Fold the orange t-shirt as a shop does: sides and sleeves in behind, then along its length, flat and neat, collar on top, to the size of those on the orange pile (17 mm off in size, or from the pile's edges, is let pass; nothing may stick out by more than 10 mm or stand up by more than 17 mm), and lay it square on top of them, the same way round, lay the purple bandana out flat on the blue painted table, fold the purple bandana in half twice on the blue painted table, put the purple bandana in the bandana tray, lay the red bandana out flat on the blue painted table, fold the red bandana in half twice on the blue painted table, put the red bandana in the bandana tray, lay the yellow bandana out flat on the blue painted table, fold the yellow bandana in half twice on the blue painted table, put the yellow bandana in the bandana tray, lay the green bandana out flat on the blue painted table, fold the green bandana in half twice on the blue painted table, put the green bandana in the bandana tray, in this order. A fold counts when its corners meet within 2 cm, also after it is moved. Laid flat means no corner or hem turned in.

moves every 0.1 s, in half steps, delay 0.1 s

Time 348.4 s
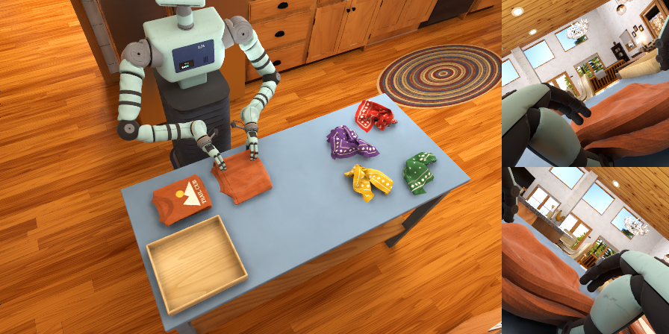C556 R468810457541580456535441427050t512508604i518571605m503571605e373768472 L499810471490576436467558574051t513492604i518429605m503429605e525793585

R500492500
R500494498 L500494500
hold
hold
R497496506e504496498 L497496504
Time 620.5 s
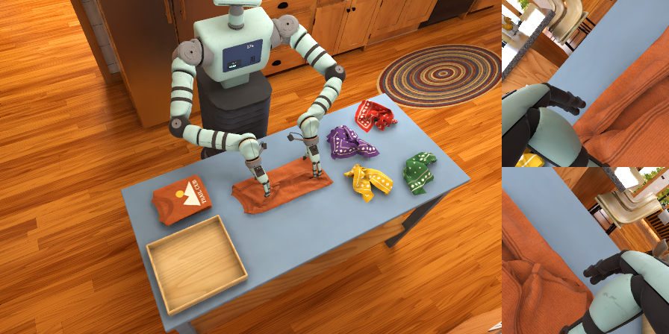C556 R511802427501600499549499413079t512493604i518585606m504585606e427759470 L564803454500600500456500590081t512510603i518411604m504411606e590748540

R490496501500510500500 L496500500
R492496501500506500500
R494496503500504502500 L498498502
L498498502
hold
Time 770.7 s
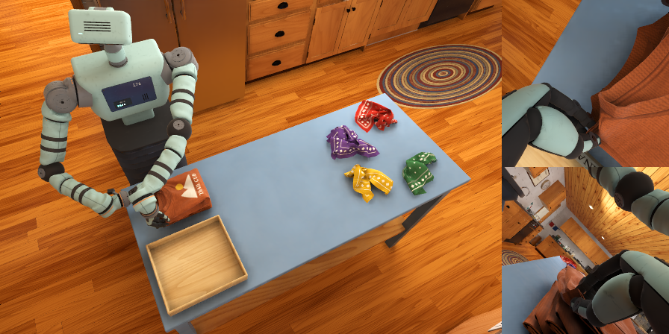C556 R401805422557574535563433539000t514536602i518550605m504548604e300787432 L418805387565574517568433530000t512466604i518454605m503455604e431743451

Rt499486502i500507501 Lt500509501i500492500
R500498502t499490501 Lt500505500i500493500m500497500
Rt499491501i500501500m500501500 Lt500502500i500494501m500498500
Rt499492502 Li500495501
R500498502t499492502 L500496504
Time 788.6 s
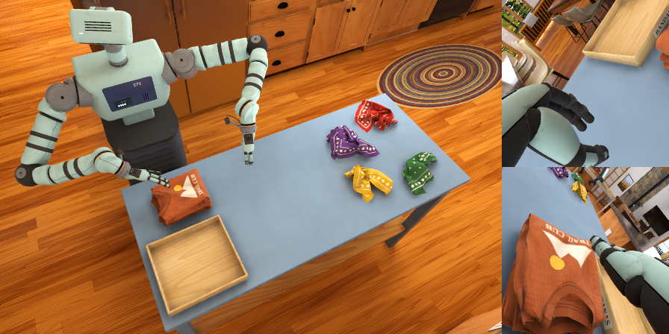C556 R401789418518598496597482483025t546587562i522621581m504629585e298764413 L496776445500600500482500598030t512482605i518439605m503440605e502713538

R531496502497526492500 L523494521500490500500
R531498502497526492500 L523494521500490500500
R531498502497524492500 L525494521500490500500
R529498502499522492500 L525496523500490500500
R527498503499522494500 L525494523500490498500
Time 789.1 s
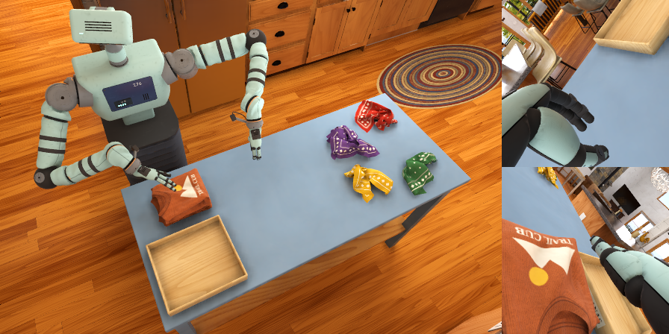C556 R410789418523597489588475460025t546587562i522621581m504629585e308774416 L503775451500600500473500596030t512482605i518439605m503440605e501710543

R527498503497520494500 L523494521500492498500
R529498502495518495500 L523494521500492500500
R531500504493518495500 L523494521500490500500
R531502504493520495500 L521494520500490500500
R535504504493520495500 L518494518500492500500
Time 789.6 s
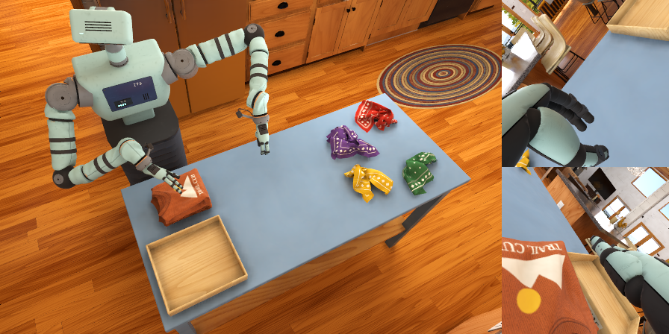C556 R419789418525595482578469445025t546587562i522621581m504629585e320781421 L510775456500600500465500594030t512482605i518439605m503440605e499707548

R536504502493520495500 L518494518500492500500
R537504503495520495500 L518494516500492500500
R539508505495520495500 L514496514500494498500
R539508503493522495500 L512496513500496498500
R539508505493520495500 L509496511500496500500
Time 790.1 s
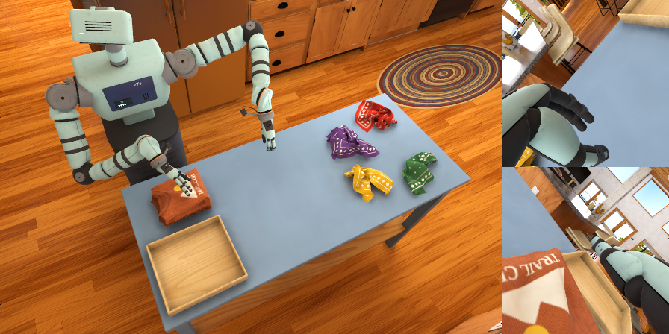C556 R430792418524593472564463433025t546587562i522621581m504629585e334787429 L515774460500600499459501591030t512482605i518439605m503440605e497705551

R537510505493518495500e547500522 L505496507
R535508504493518495500e545496521 L502496504500498500500
R533510504495518495500e543498523 L500496502
R533512504495516495500
R531512504496514497500 L496496502
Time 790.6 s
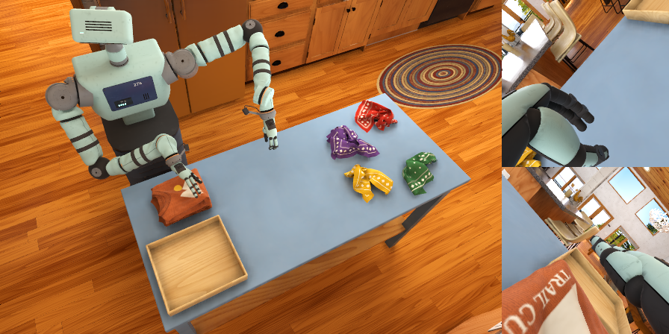C556 R440795419522590463549457424025t546587562i522621581m504629585e347787436 L517774462500600499457500590030t512482605i518439605m503440605e497705552

R527510505498512496500e534490514
R521510503498510496500e529486502
R516512502498510498500e524486501
R512512501498506498500e520488500
R506510501498504498500e512490497
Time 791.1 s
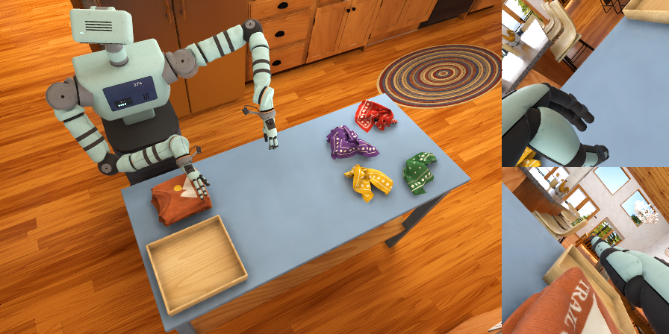C556 R447799419520589458540454421025t546587562i522621581m504629585e356785440 L517774462500600499457501590030t512482605i518439605m503440605e496705552

R502510502e507490493
R498512500e503492492
R496514500e501492490
R498516502e503492490
R498518500e503492492
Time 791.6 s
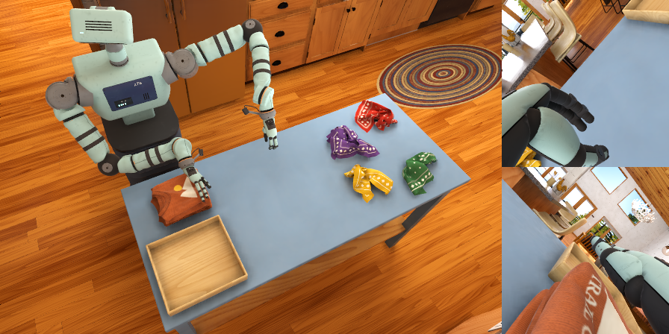C556 R448803419520588457538453421025t546587562i522621581m504629585e357783438 L517774462500600499457501590030t512482605i518439605m503440605e496704552

R498518500e501494492
R496518502e501496494
R496516500
R498514500
R498512500
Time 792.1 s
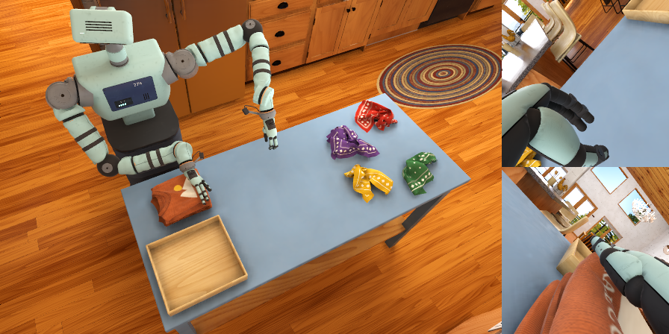C556 R448809419520588457538453421025t546587562i522621581m504629585e357782436 L517774462500600499457501590030t512482605i518439605m503440605e496705552

R498508500
R496506500
hold
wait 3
R498498500
R498502500
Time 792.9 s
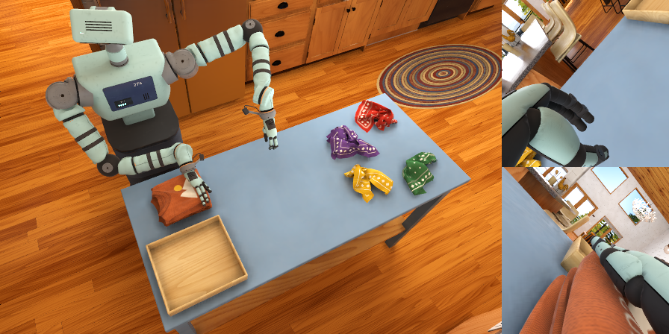C556 R448812419520588458539453421025t546587562i522621581m504629585e357782437 L517774462500600499457501590030t512482605i518439605m503440605e496705552

R498504502
R498504502
R498504500
R496504500
R496506500
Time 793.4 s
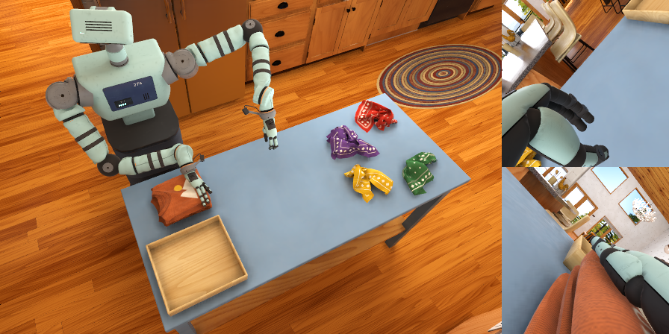C556 R448814419520588458538453421025t546587562i522621581m504629585e357782437 L517774462500600499457501590030t512482605i518439605m503440605e496705552

R498508500
R498508502
R496506502
R496504500
R498504500
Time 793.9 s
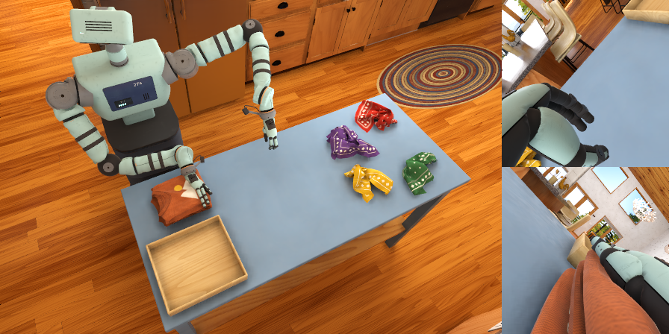C556 R448816419520588458539453421025t546587562i522621581m504629585e357783438 L517774462500600499457501590030t512482605i518439605m503440605e496705552

R498504500
hold
R498502502
R498504502i501500500m499500500
R496502500
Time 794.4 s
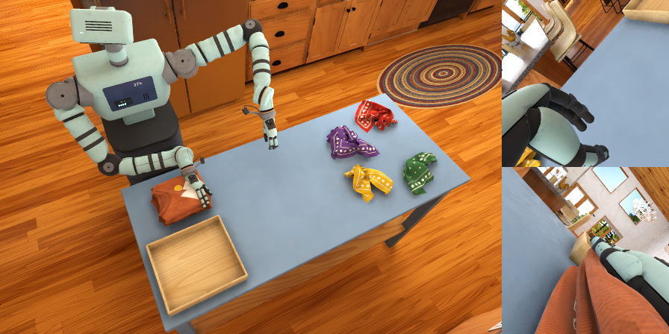C556 R448818419520588457539453421025t546587562i522621581m504629585e357783438 L517774462500600499457501590030t512482605i518439605m503440605e496705552

R496502500
R498504500m500499501
R498504500
R498504500i500499501
R498504500
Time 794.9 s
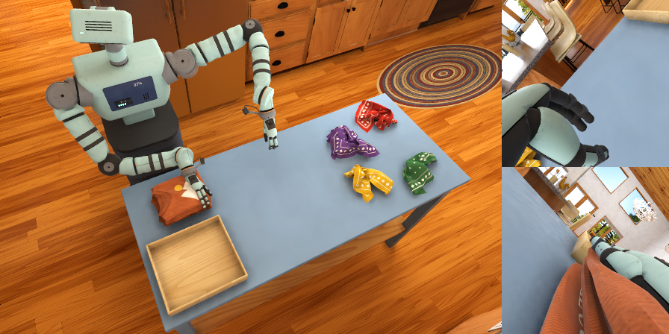C556 R448819419520588458539453421025t546587562i523621581m504629586e357783438 L517774462500600499457501590030t512482605i518439605m503440605e496705552

R498504500m499500500
R498504500
R498506500t501500500
hold
R498506500
hold
Rt499500501m500499501
hold
R496508499
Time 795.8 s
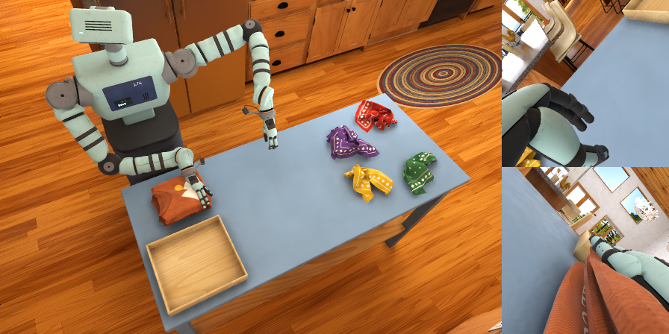C556 R448820419520589458539454420025t548587563i522621581m503629585e358783438 L517774462500600499457501590030t512482605i518439605m503440605e497705552

Rt498500500
Rm500499502
R498506498t499501500
Ri500498501
R498508500
Ri500499501m500499501
Ri500499502
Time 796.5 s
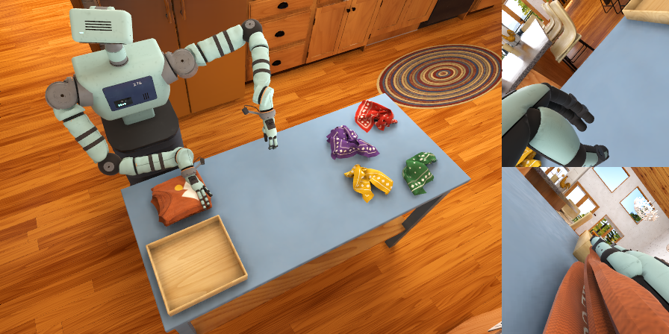C556 R448820419520589458539454420025t546587562i522619581m503630585e358783438 L517774462500600499457501590030t512482605i518439605m503440605e497705552

Ri500500501m500498501
Rm500497502
R498506498
Rm501498502
Ri501499502m501498502
hold
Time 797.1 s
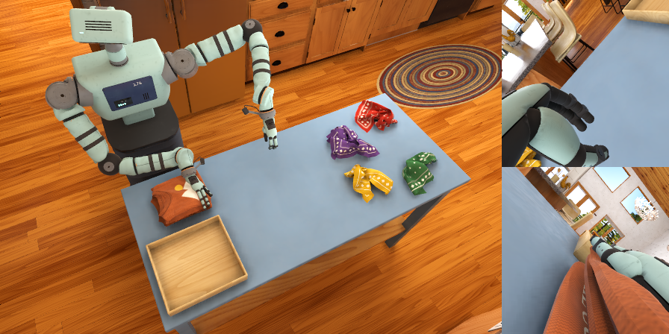C556 R448820419520589459539454420024t546587562i522621581m504627586e358783438 L517774462500600499457501590030t512482605i518439605m503440605e497705552

R498508498m500499502
Ri500498502
Ri500499501
Rt501500500m500501500
hold
Rm499500500
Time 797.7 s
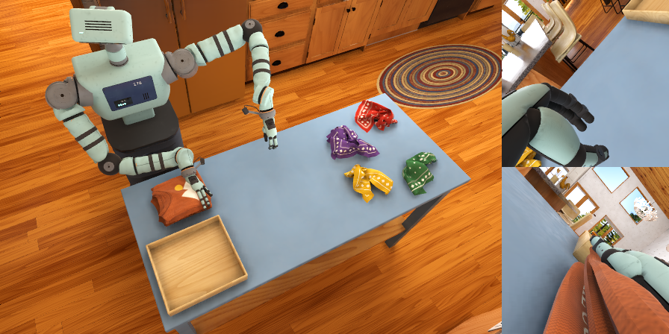C556 R448820419520588458539453420025t547587562i523621580m504629586e358783438 L517774462500600499457501590030t512482605i518439605m503440605e497705552

Rm499500500
Rt499500500i500499500
Ri500499500m500499501
R498498500500500500500i500499500m500498501
R498500500i500499499
R496504499i500500498m500499501e503494496
R494496501i500500497e505490489
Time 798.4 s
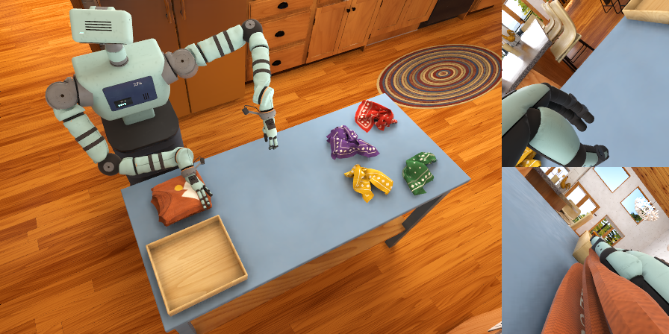C556 R448819419520589459539454420025t546587562i523621581m504628586e357783438 L517774462500600499457501590030t512482605i518439605m503440605e497705552

R496488500i500501496e505490489
R498480498i500501495e505492493
R496472499i500500499e501494496
R496470502i500501500m500500499e501496496
R498470502i500499504m500501499e503496496
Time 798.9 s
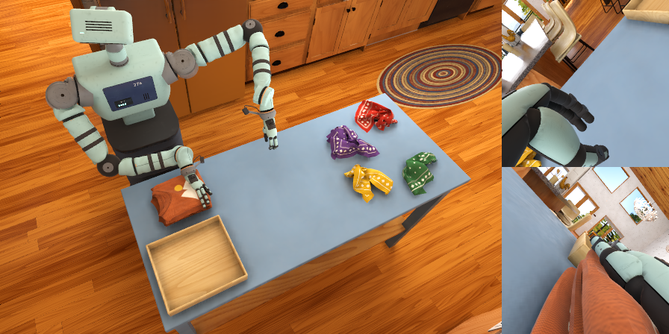C556 R448816419520589458539454420025t547587562i523622577m504628587e358781436 L517774462500600499457501590030t512482605i518439605m503440605e496704552

R498468500i500501501e504496498
R498468500i500498503e504496498
R498470500e504496498
R496472502e504496498
R496476500
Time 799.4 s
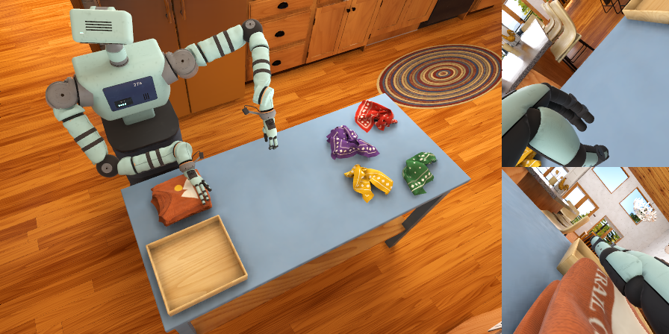C556 R448809419520589458539454420026t547587562i523622580m504629585e358781435 L517774462500600499457501590030t512482605i518439605m503440605e496705552

R498480500
R498484500
R498490502
R498494502
hold
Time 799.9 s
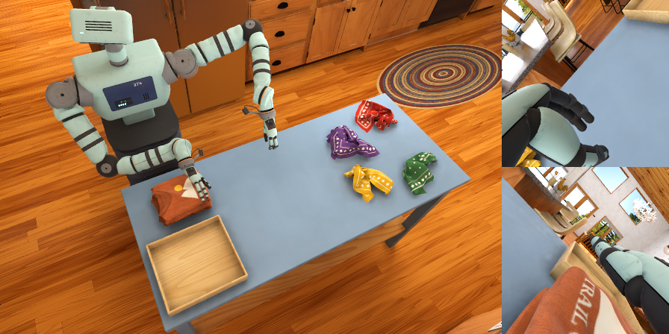C556 R448804419520589458539454420025t547587562i523620581m504629585e358780434 L517774462500600499457501590030t512482605i518439605m503440605e496705552

hold
R498500500
R498502502
R499506504502502500500
R499512504
R499516504502500502500
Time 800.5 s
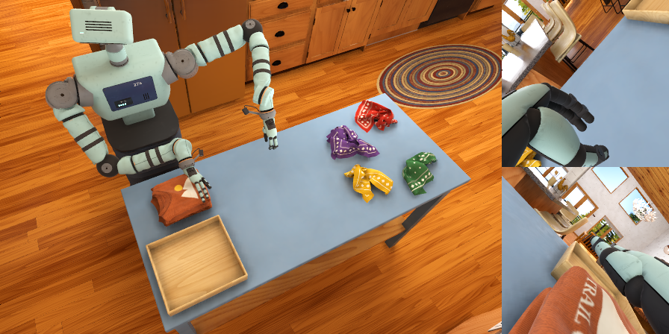C556 R448805420520589459538454420025t547587562i523620581m504629585e358780435 L517774462500600499457501590030t512482605i518439605m503440605e496705552

R499518504
R499518504502500502500
R499520506504500501500
R499518506e506494499
R499516506504500500500e509490493
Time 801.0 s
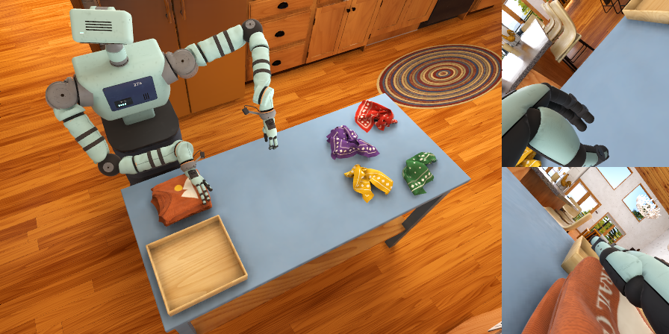C556 R449811421518590461539457419025t547587562i523620581m504629585e359781437 L517774462500600499457501590030t512482605i518439605m503440605e496705552

R499516504e509490495
R500512502502500502500e510492497
R499508504e509490495
R499504504e507492495
Re506494497
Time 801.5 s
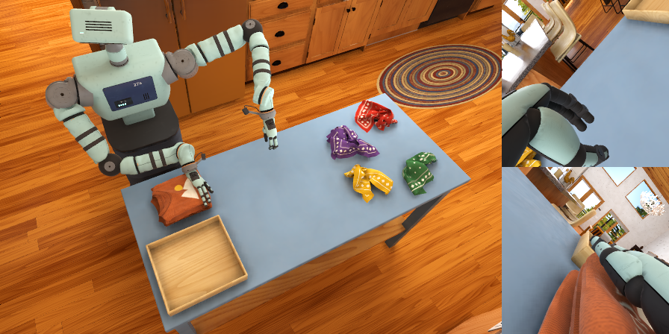C556 R449815422518591463539459418025t547587562i523620581m504629585e360779435 L517774462500600499457501590030t512482605i518439605m503440605e496705552

hold
hold
R496500500
R496506500
R498510500
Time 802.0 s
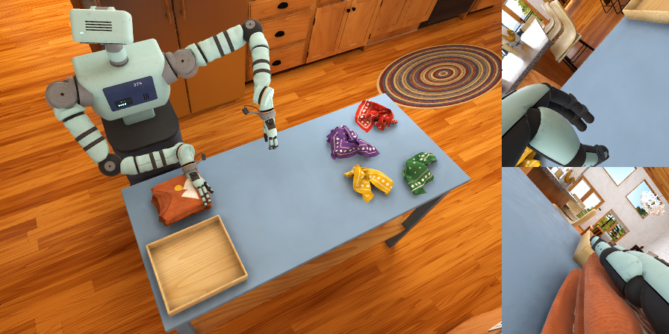C556 R449816422518591463539459418025t547587562i523620581m504629585e361779435 L517774462500600499457501590030t512482605i518439605m503440605e496705552

R498510502
R496510502
R496512502
R498510502m500499501
R498508502i500500501
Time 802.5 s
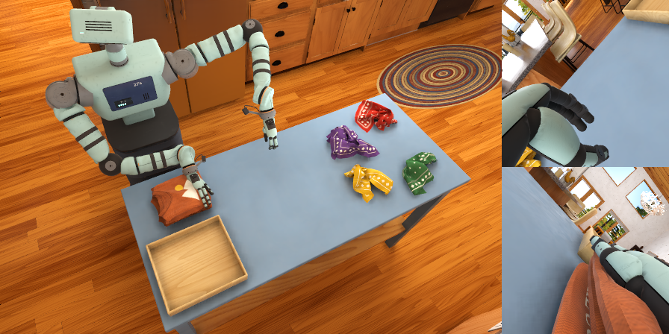C556 R449820422518591462539458418026t547587562i523621580m504630584e361779435 L517774462500600499457501590030t512482605i518439605m503440605e496705552

R498508502
Rm500497504
R496508500m501496505
Rm501495506
R498508500
R498510500i499497504m500494507
Ri499496504
Ri499496505m501494507
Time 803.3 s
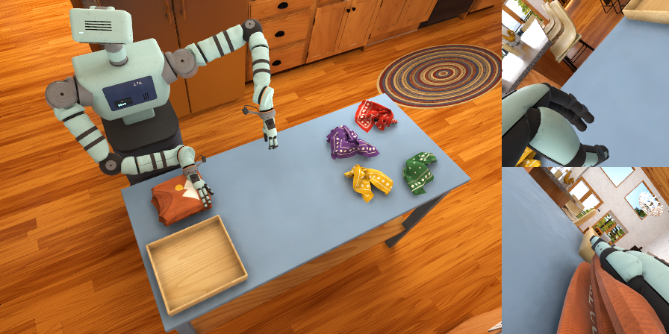C556 R449820422518591462539458418027t547587562i522622579m503631583e361779436 L517774462500600499457501590030t512482605i518439605m503440605e497705552

Ri499495505
Ri500494506m501493508
R496510500
Ri500495505m501492509
hold
Rm501492509
Rm501492509
hold
Rm501491509
Rt499500500i499496505m501491510
Rt498500500
hold
Rt497501500
Rt496502500i499496504m501490510
Rt495502500
Rt497501500
Rt500499500i499497504
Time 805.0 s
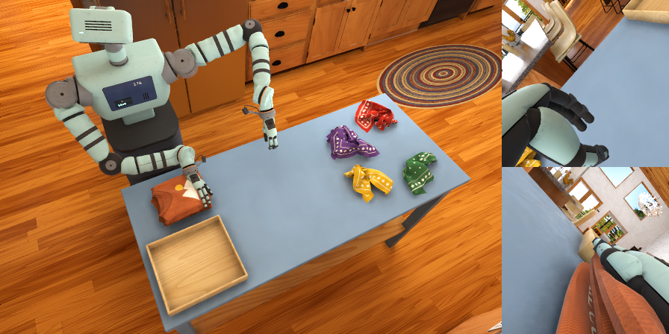C556 R449820422518590461539457419023t542589562i522620582m504629586e361779436 L517774462500600499457501590030t512482605i518439605m503440605e497705552

R498498500500500500500t501499500
R498500500502500502500t500499500e504496498
R496502502506500501500t499500500e505490493
R496492502t499501500i500498502e505488489
R496482502t501501500m501495505e505488489
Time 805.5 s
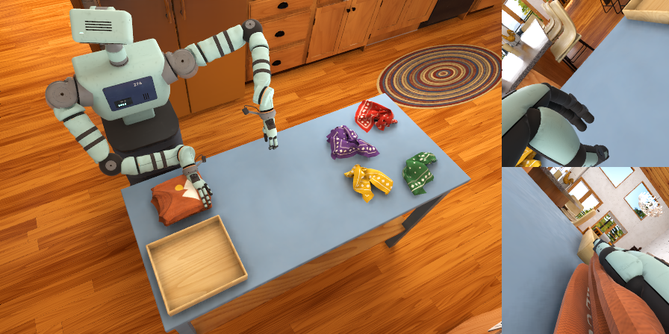C556 R449819422518590462539457418022t541588562i522619583m504626588e361778435 L517774462500600499457501590030t512482605i518439605m503440605e496705552

R496474500t503500500i500500501
R498470500t503499500i500501499m501500501
R498470500t504499500i500502497m501502499
R496474500i500502497m500505495
R496480500m499503496
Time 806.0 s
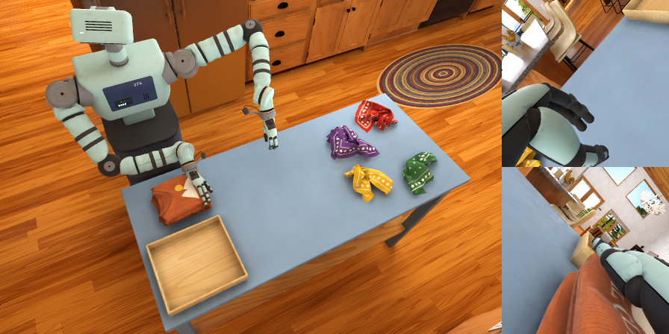C556 R449813422518591463539459418020t544588562i522618584m505624592e361777433 L517774462500600499457501590030t512482605i518439605m503440605e496704552

R494486499m499503496
R485494496t501499500
R475498493
R460498487502502502500m500504496e471504479
R451500482
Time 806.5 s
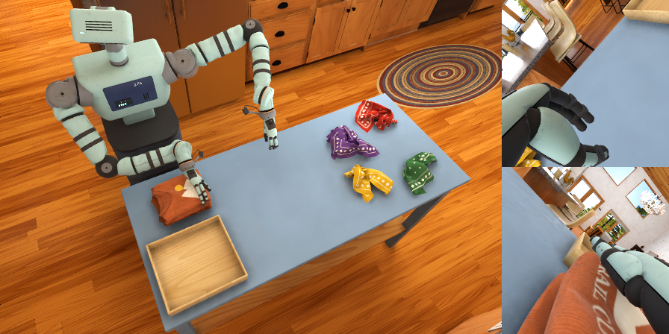C556 R446811421518591463539459418023t546587562i522620581m504625591e358778431 L517774462500600499457501590030t512482605i518439605m503440605e496704552

R449502480502500502500
R454500484t500501500m500503496
R464500488m500502498
R477502493
R490504497
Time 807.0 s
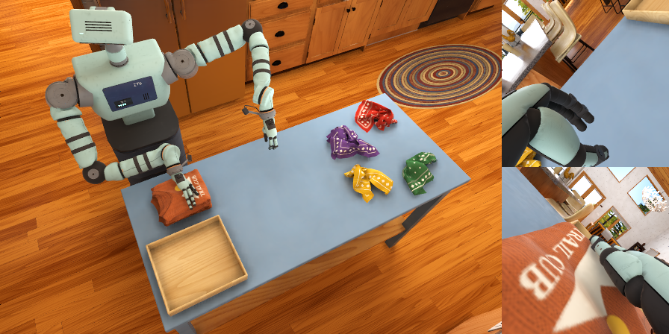C556 R435811417517592465539461417024t547587562i522620581m504628587e347780426 L517774462500600499457501590030t512482605i518439605m503440605e496705552

R496508499m500502498
R496512500
R496514500
R498514502e504496498
R498512502
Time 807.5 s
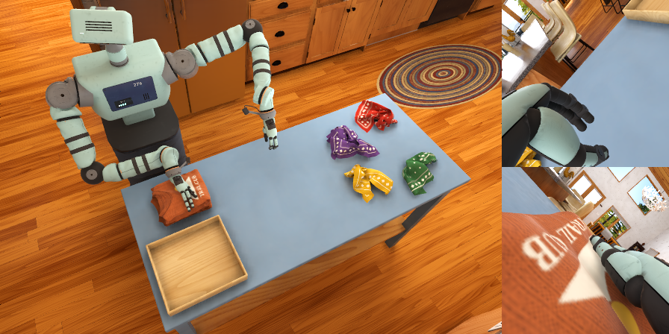C556 R433815416517592465539461417025t547587562i522620581m504630585e345780426 L517774462500600499457501590030t512482605i518439605m503440605e496705552

R498512500
R498510500
R498508502
R496506502502500500500t500499501m499501498
hold
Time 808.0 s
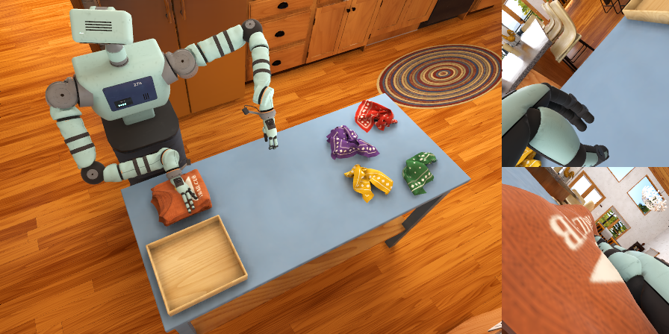C556 R433818416517592464539460417025t546588562i522621581m504630585e346780426 L517774462500600499457501590030t512482605i518439605m503440605e496705552

hold
Rt501499502
Ri500499502m500501498
Rm500501497
R498504500m500501497
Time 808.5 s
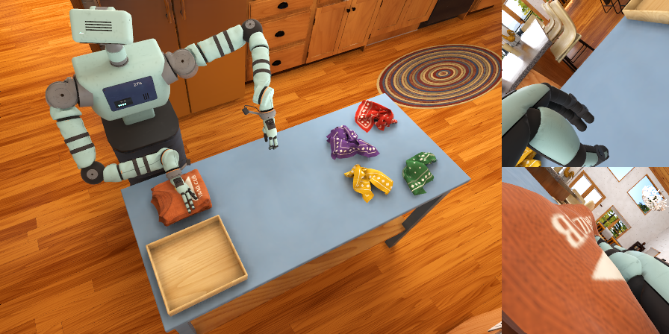C556 R433818416517592465539461417025t546588562i522621580m504630585e346780426 L517774462500600499457501590030t512482605i518439605m503440605e496705552

R498506500t501498502m500500497
R496506500m500501496
R496508500m500501495
Rm500500498
Rt502498503i500498502m500499502
